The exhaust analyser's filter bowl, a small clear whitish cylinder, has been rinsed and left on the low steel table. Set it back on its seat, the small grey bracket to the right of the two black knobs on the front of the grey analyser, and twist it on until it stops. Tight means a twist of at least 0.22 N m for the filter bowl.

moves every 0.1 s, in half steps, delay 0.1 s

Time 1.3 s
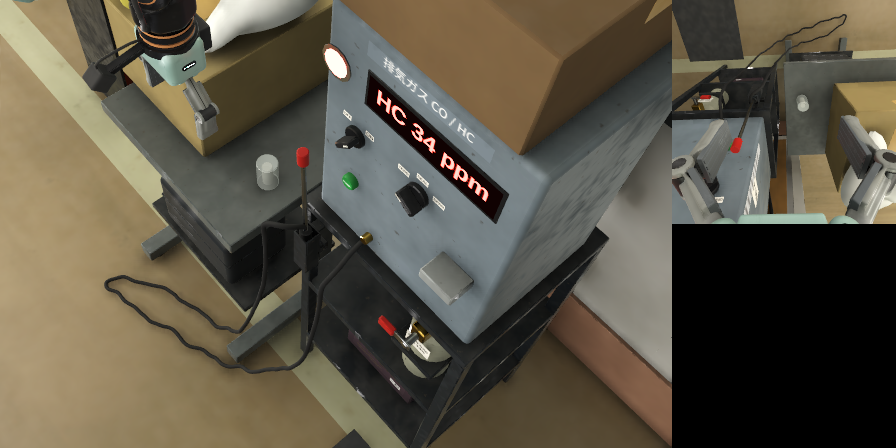C559 R462702408500600500435500576096e395666437

hold
R501506506504506499500
R502518512512518500495
R503530520518530502500
R503538526525540503495
R502542532531546504500
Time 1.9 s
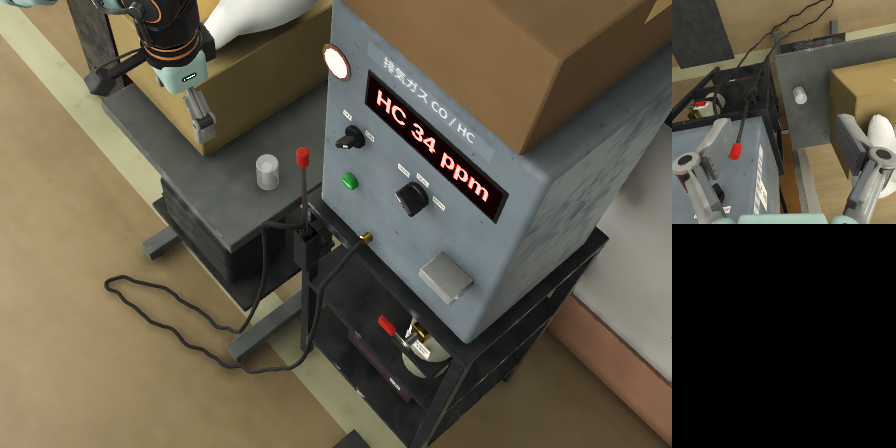C559 R463707411500599510448491585090e395666437

R504542534533552504496
R505540536533554508500
R503536536536554509496
R504530534536556511500
R502526532534554514496
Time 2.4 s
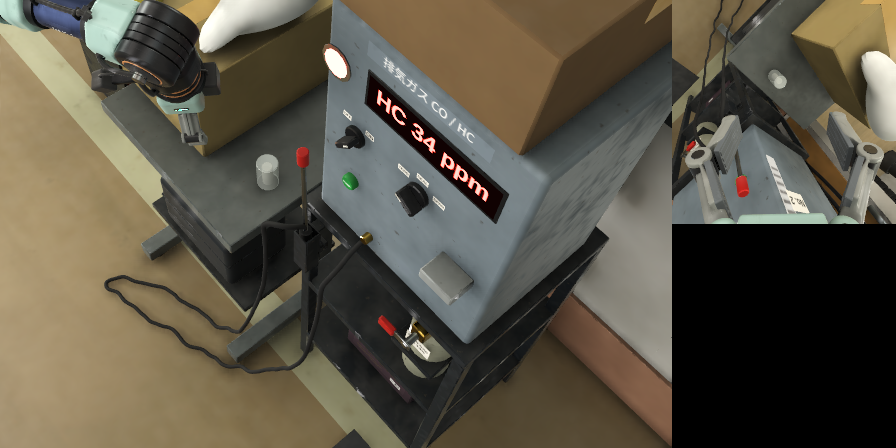C559 R464718421506592540496460592080e394666436

R504524532536552515500
R504520530537552517497
R505516526537552519500
R505514526537550521496
R507510521537550521500
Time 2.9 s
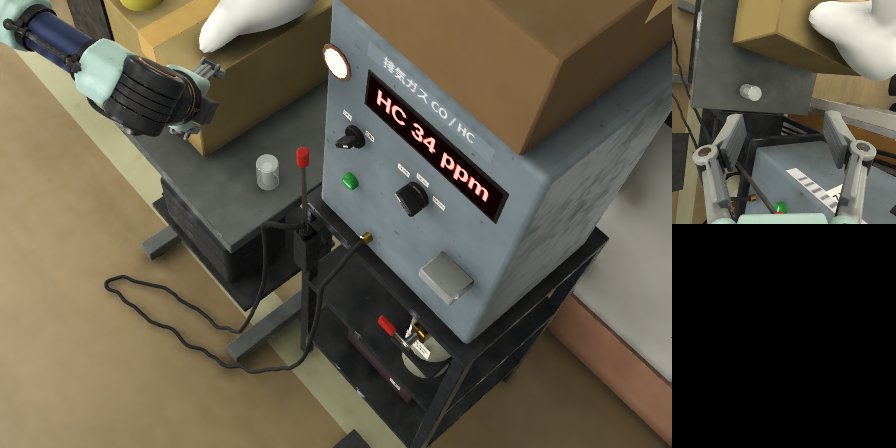C559 R465724429517576563546437563072e393666435

R509508519537548521497
R506506515537546523500
R508504513538546525497
R509504509540544527500
R509504507542544527497
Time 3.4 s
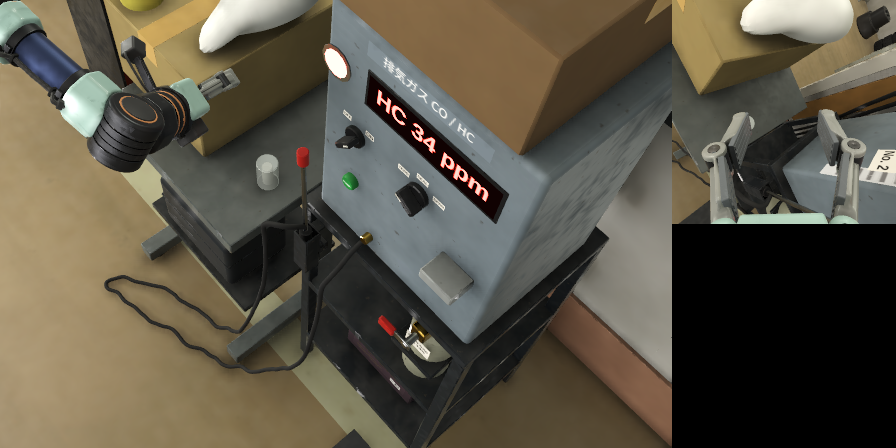C559 R467726434533556576578439511064e392666434

R508502503540542527500
R506502503542542527497
R508502497542540527500
R507502495544538526500
R507500493542536527500
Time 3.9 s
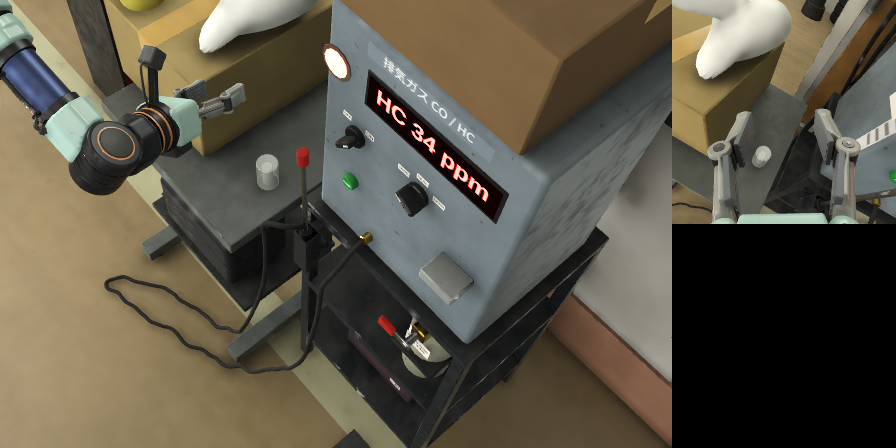C559 R470726434552536578585468458058e391666433

R505500493535532524496
R505502493529526518500
R503502496524520513500
R502500498513512508500
R500500500504504503500
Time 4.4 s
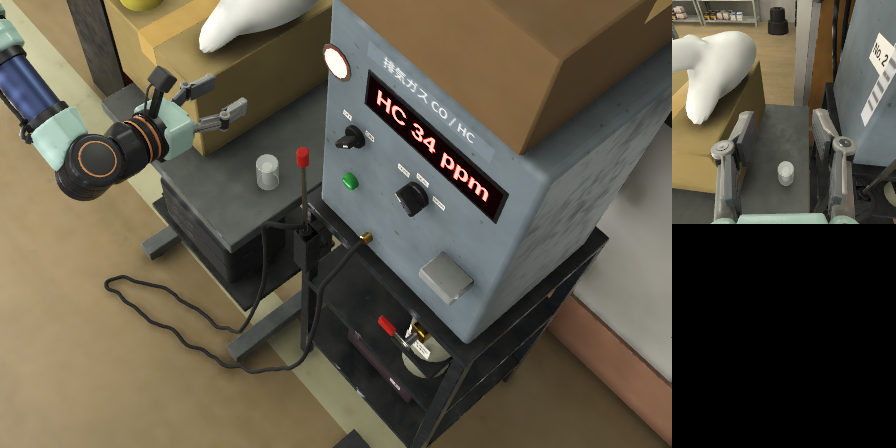C559 R471726432566524572574500433054e389667434

hold
hold
hold
R500504500
R500510500e498510502
R500520500e496522503
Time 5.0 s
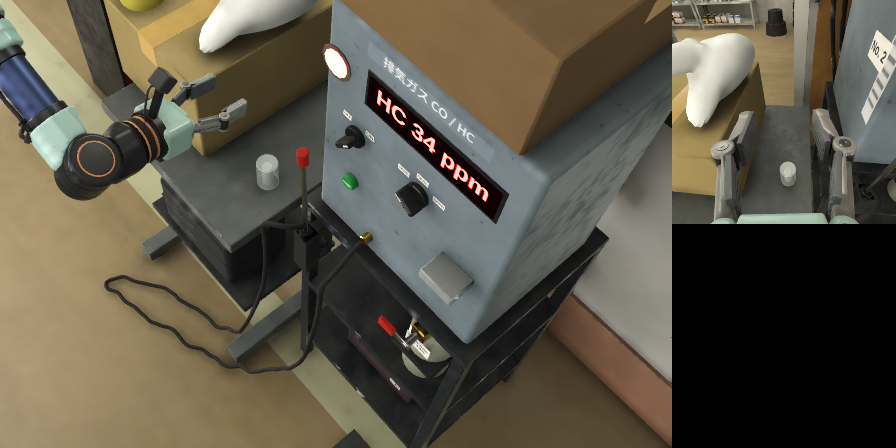C559 R471727432566524572574500432054e389667434

R500530500e496532503
R500536500e498538502
R500544500e502540500
R500554500e507540493
R500552500e505540495
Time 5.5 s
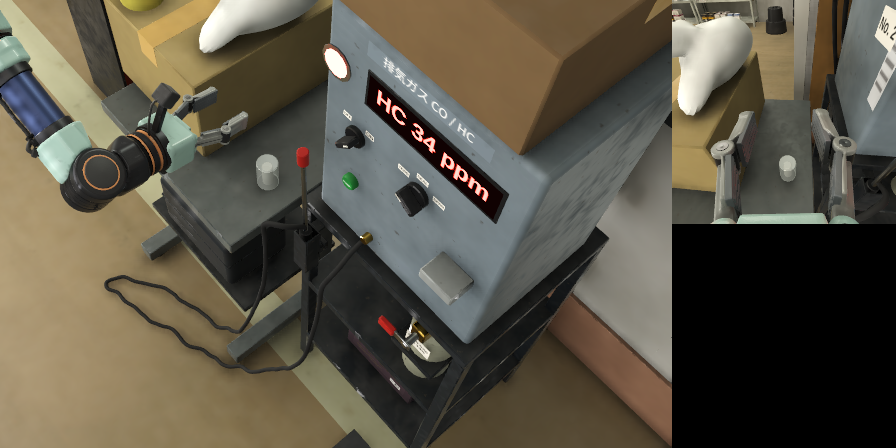C559 R471737432566524572574500432054e390678433

R500542500e500540500
R500540500e498542502
R500540500e498542502
R500542500e500540500
R500540500e498540500
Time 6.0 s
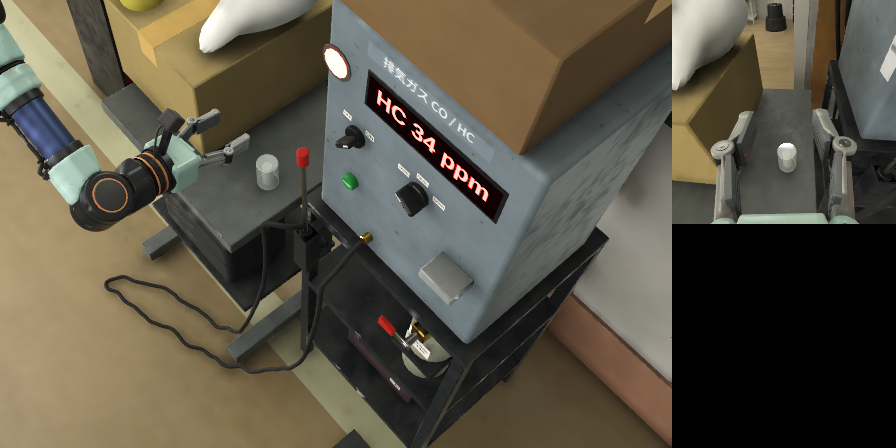C559 R471748432566524572574500432054e390687433

R502542500e498542502
R500544500e498544502
R500544500e498544500
R500542500e498542502
R500542500e498542502
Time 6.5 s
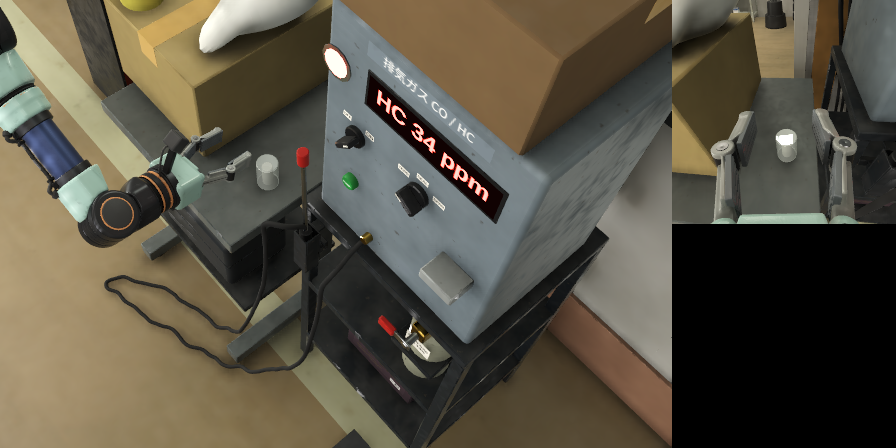C559 R471760432566524571574500432054e390699433

R500544500e500542500
R500544500e500542500
R500542500e500542500
R500542500e498542502
R500542500e498542500
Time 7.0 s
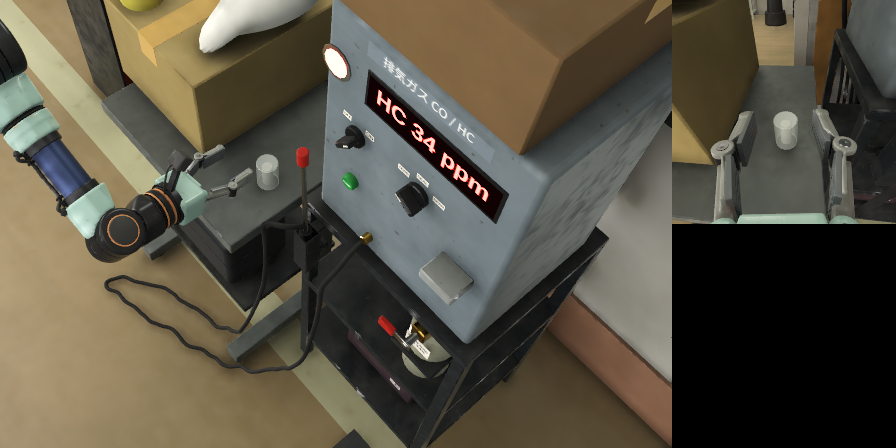C559 R471773432566524572574500432054e390713433

R500538500e498540502
R500538500e498540502
R500536500e497542504
R500528500e491542509
R500518500e493528507
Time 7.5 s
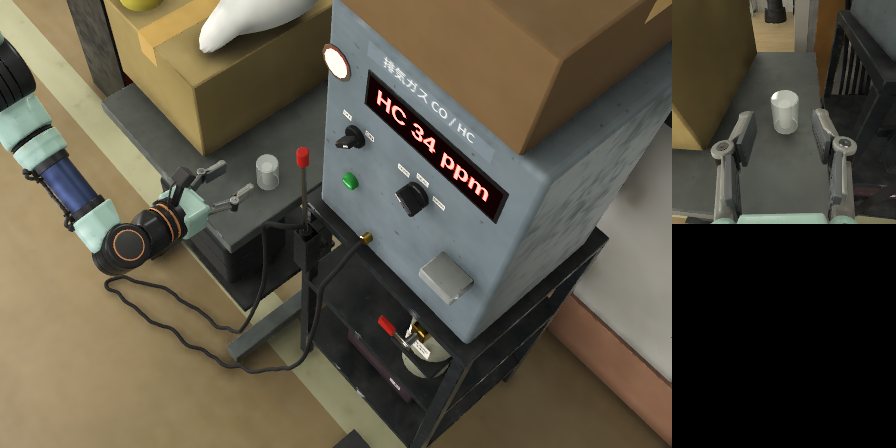C559 R471783432566524571574500432054e390722433

hold
hold
hold
hold
R510514511
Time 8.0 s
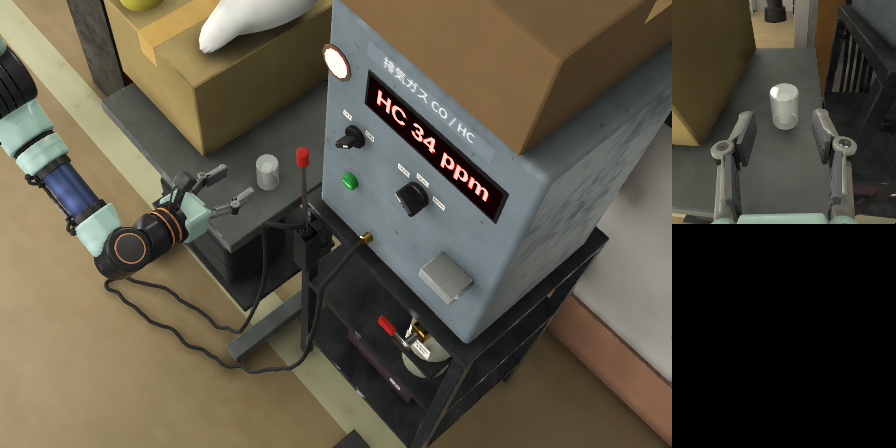C559 R471785432566524571574500432054e389725434

R521526521
R528530531500502500500
R528530531
R524524529
R523516523
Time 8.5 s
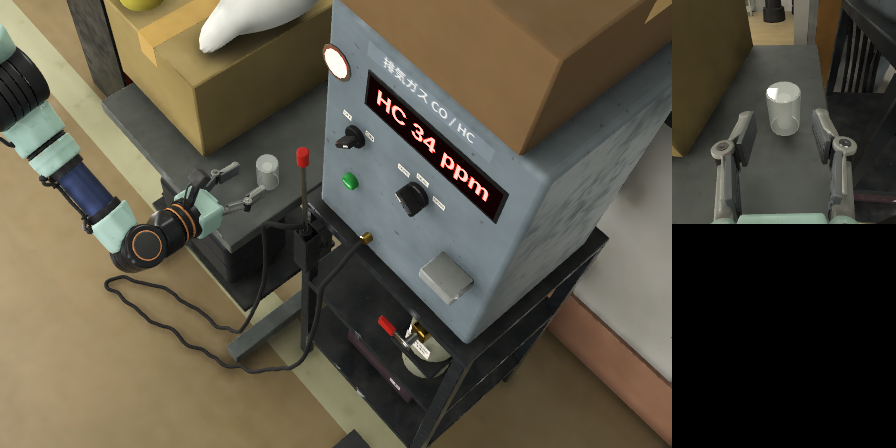C559 R476791438566524571573500432054e395724431

R521510519
R519508522
R519506522
R516506518
R510504511
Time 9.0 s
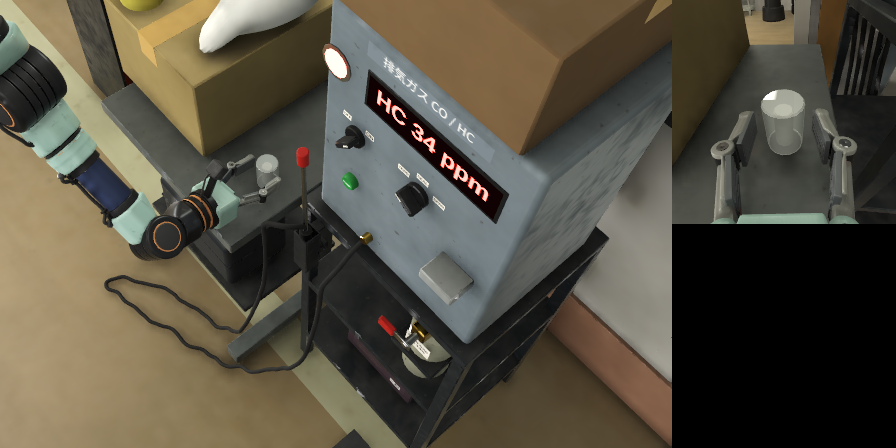C559 R482794445566524571573500432054e401722430

hold
R500500500
hold
hold
hold
R500500500500500500460
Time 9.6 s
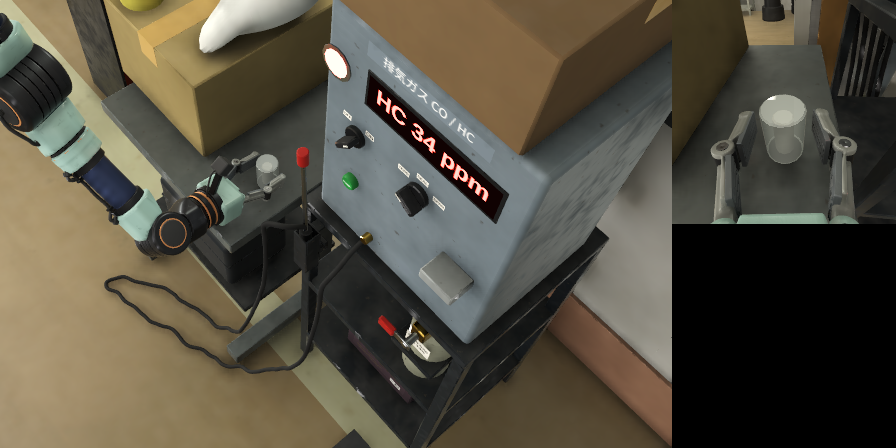C559 R484794446566524571573500432054e403722430

R500500500500500500460
R500500500500500500460
R500500500500500500460
R500500500500500500490
R500500500500500500490
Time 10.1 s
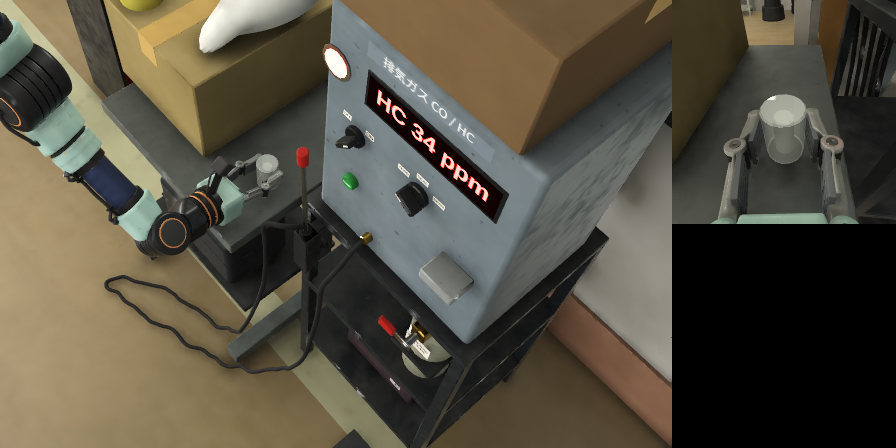C559 R484794446566524571573500432038e403722430

R500490498500500500490
R497470494
R493450493
R492436489
R494422483
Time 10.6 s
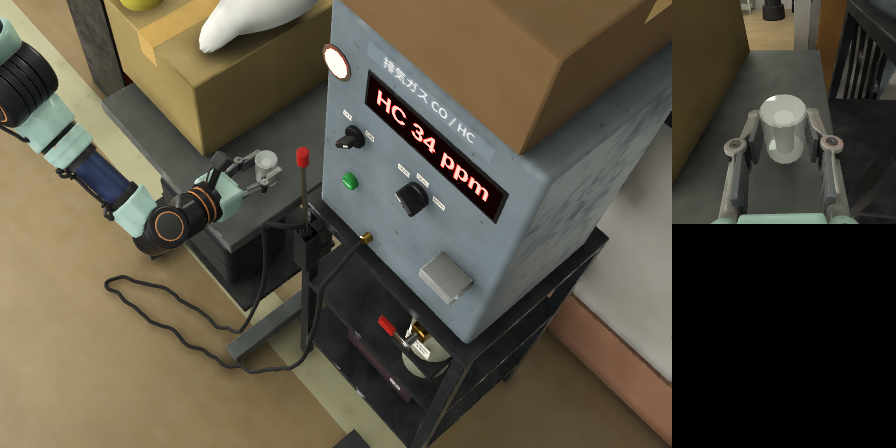C559 R483788445566525571573500432038e395724435

R495412476
R492406473
R494404469502502498500
R493400465
R495406462
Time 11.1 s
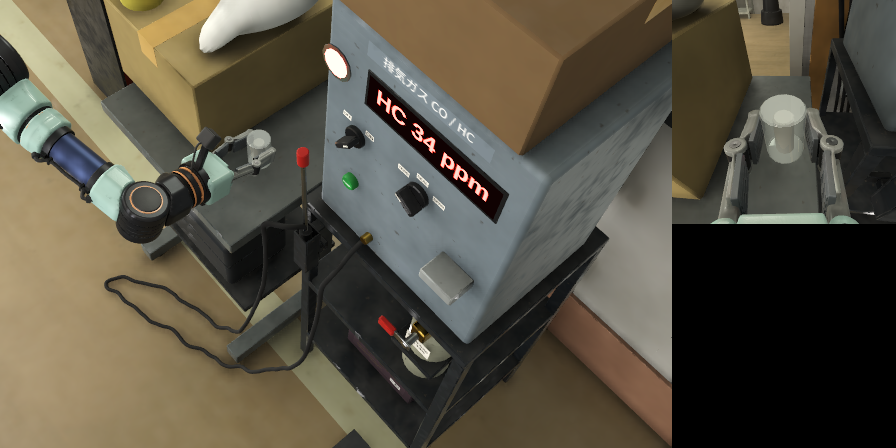C559 R481762437567525570572500431038e383727441

R496410456
R497412450
R500412441
R502418435
R502424435
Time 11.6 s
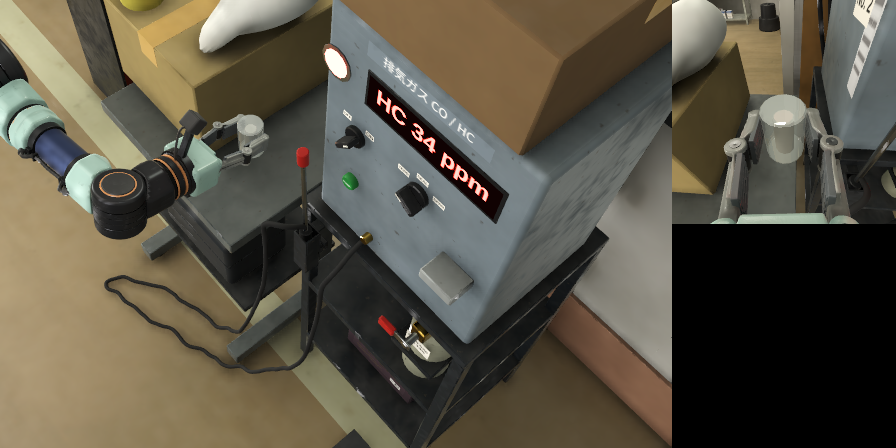C559 R480740425567525570572500430038e385726438

R500428437
R501436445
R502450455
R500468472
R500486488
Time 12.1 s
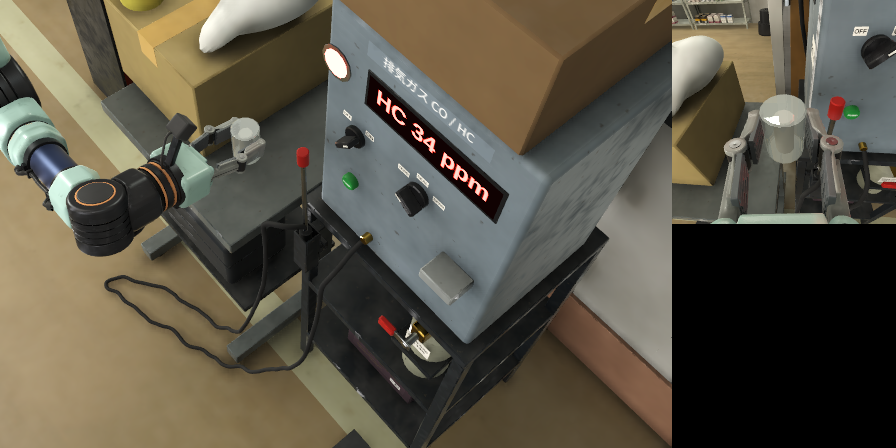C559 R480722410567524570572500431038e393724427

hold
hold
hold
B500499500
B500493500
B499482500
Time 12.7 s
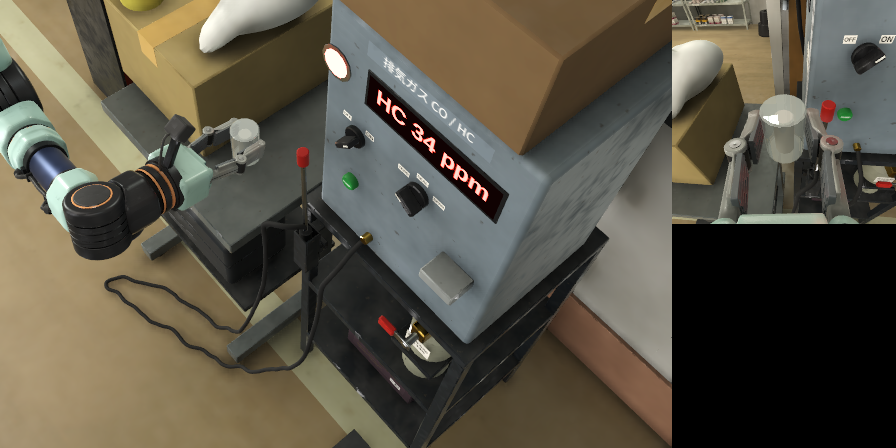C559 R480720408567524570572500431038e394723425

B499468500
B498456500
B498448500
B498442500
B498438500
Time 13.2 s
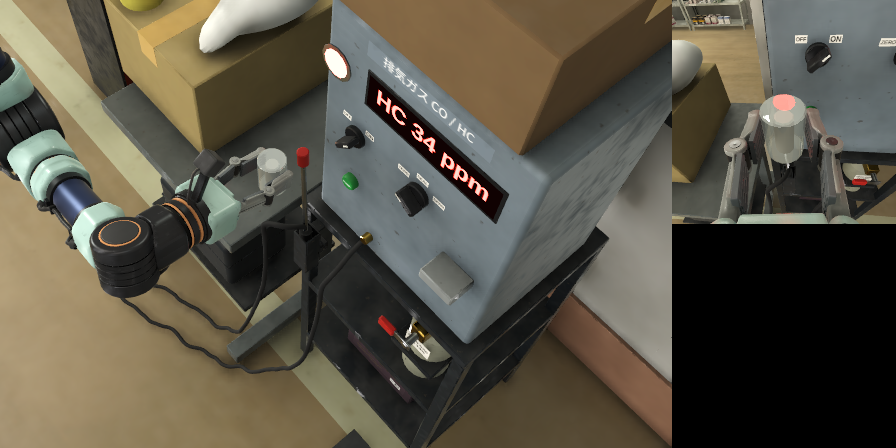C559 R492720394567524570572500431038e405723411

B497437500
B497441500
B498448500
B499457500
B499467500
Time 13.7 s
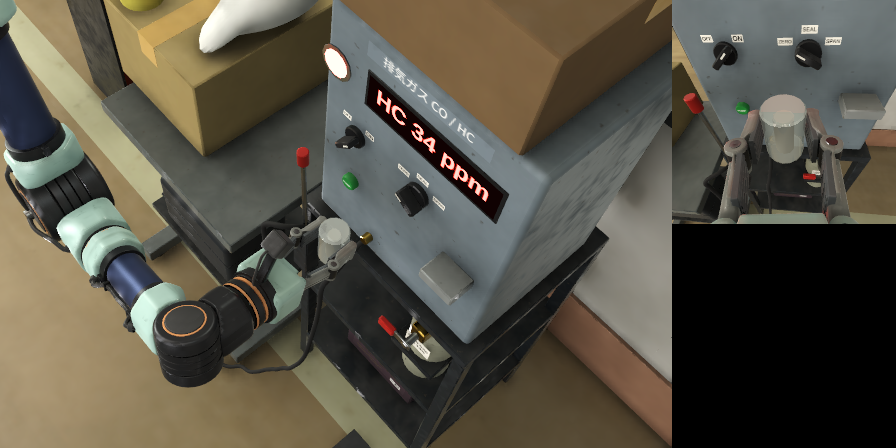C559 R512720368567524570572500431038e425723386

B499480500
hold
hold
hold
hold
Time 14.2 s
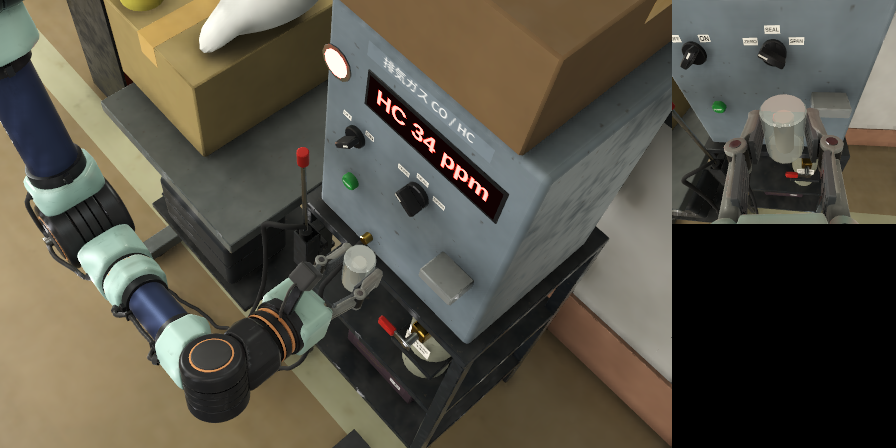C559 R518720361567524570572500431038e432723378

hold
hold
R518500502500494500500
R539502505500486500500
R559500506500478500500
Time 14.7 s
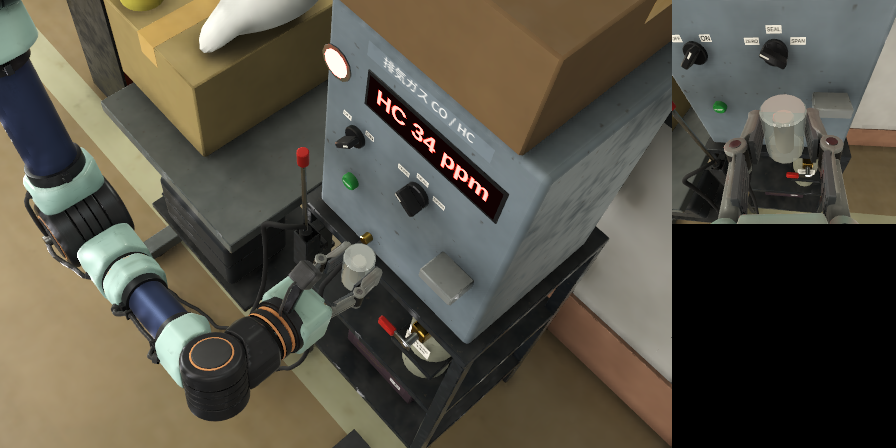C559 R519720362566524571573500432038e433723377

R568502507500476500500
R571504507498474500500
R571504507498474500500
R570502507498474500500
R564502508498478500500
